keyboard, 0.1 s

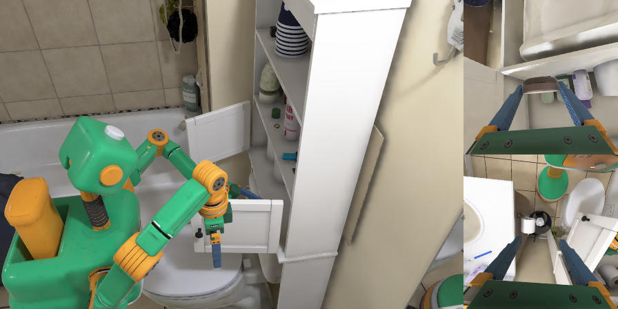R -49 747 531, 0 100 0, -14 0 99, 80. L 80 992 855, 85 52 -9, 11 -1 99, 72. Camera 1819, -1 66 76, 100 1 0

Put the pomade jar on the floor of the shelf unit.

R> f2 L> f1 x10
